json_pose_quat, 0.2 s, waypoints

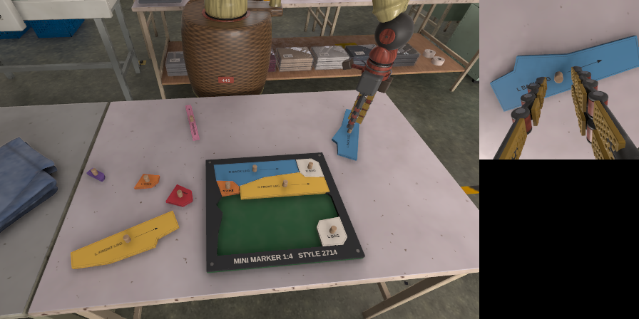R 448 431 863, 0 0 -100, -80 60 0, 34. Base. Camera 1087 53 1401, -65 1 -76, 0 100 1
{"arm": {"position": [0.448, 0.431, 0.863], "rotation": [0.000, 0.445, -0.896, -0.001], "gripper": 0.034}, "base": [0.000, 0.000, 0.000]}

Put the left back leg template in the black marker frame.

{"arm": {"position": [0.448, 0.430, 0.855]}}
